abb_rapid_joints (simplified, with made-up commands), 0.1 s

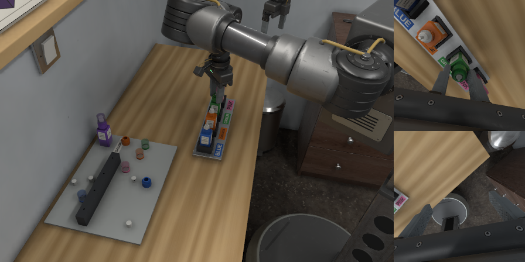R joints 107 33 -112 99 -76 12 155, 541 -265 204, 0 0 -100, 0 -100 0, 110. L joints 95 13 -111 97 -69 2 63, 506 102 105, 1 0 -100, 93 -36 1, 34. Torso joints 767. Base. Camera -69 847 815, 48 -55 -68, -73 -68 3
T_ROB_R: MoveAbsJ [106.9,33.2,-111.6,98.9,-75.8,12.1,154.5], v10, fine, tool0;
T_ROB_R: g_MoveTo 110.0;
T_ROB_L: MoveAbsJ [94.7,12.5,-111.3,97.0,-69.2,1.8,63.2], v10, fine, tool0;
T_ROB_L: g_MoveTo 33.7;
Set_torso [766.9];
Set_base [0.0,0.0,0.0];

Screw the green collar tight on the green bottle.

T_ROB_R: MoveAbsJ [106.9,33.1,-111.6,98.8,-75.8,12.1,154.5], v20, fine, tool0;
T_ROB_L: MoveAbsJ [93.8,12.8,-109.7,96.7,-70.9,1.2,93.0], v80, fine, tool0;
Set_torso [765.8];
Set_base [0.1,0.0,0.0];
